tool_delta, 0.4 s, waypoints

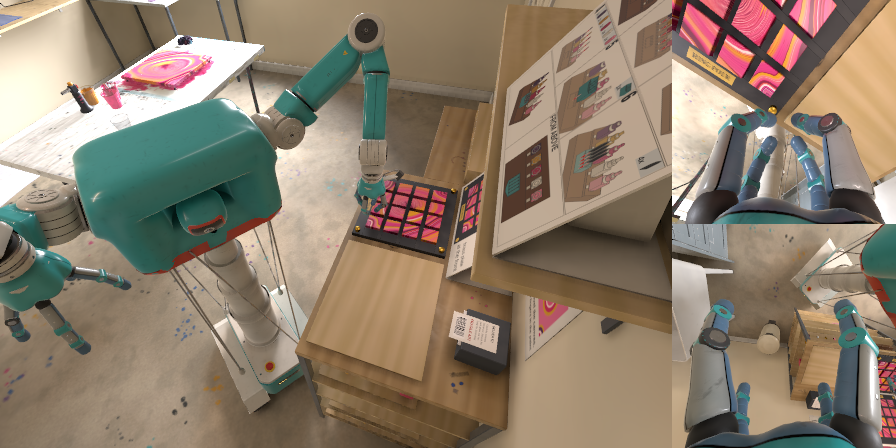R -422 468 237, 1 100 1, 83 -1 56, 126, tips 0 -73 123, 72 0 123, 0 72 123, -72 0 123. L 74 781 723, 0 100 1, 88 0 -48, 27, tips 0 20 123, 20 0 123, 0 -20 123, -20 0 123. Base. Camera 1781, -3 76 64, 100 4 0

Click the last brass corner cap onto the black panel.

done
